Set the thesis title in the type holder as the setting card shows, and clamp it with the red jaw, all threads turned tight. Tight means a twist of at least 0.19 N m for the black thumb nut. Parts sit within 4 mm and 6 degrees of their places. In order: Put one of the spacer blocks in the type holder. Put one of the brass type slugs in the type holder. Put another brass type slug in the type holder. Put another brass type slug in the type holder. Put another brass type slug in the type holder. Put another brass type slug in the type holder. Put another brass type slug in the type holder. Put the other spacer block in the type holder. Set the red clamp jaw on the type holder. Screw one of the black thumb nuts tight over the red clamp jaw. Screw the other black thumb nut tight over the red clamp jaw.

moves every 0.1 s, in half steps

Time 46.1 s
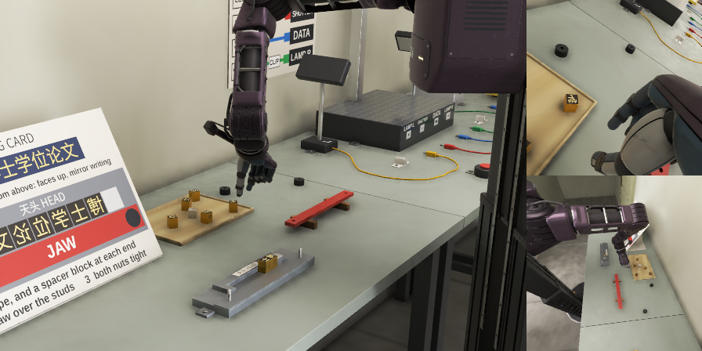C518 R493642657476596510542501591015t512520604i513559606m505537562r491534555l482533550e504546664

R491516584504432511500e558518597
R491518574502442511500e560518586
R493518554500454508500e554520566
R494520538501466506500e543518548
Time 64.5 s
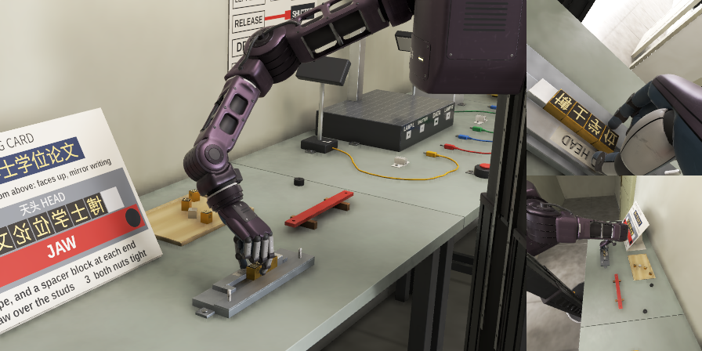C518 R499654587500600500582500442015t512520604i513560605m505536561r492534554l482533548e505571642

Ri500499500m500500502l500500501
Rm500500502l500500501
Rl501499502
R502496498
R502488498
R500476502500504500500
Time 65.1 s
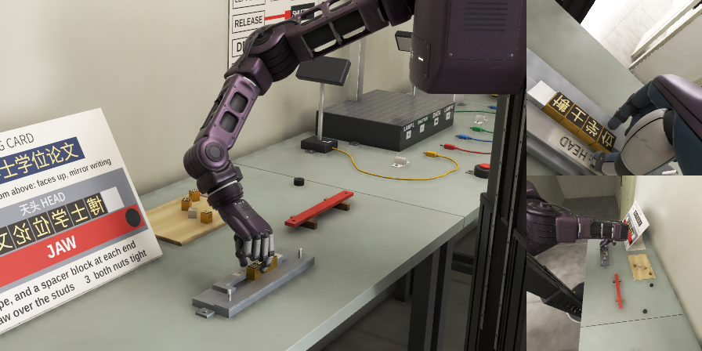C518 R499653587500600500582500442015t512520604i513559605m505536562r492534555l482532550e505571643

R498464508500510500500
R494462521498520502500
R491468537497534504500e504468570
R485476554495550503500e515468589
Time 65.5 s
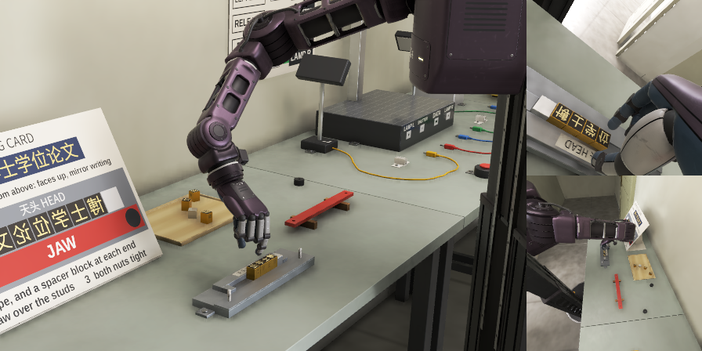C518 R497646592498600499570501428015t512520604i513559605m505536562r492534555l482532550e505565652

R480480569495562505500
R476484579495568507500
R477486583496568507500
R474488587496568507500e546466587
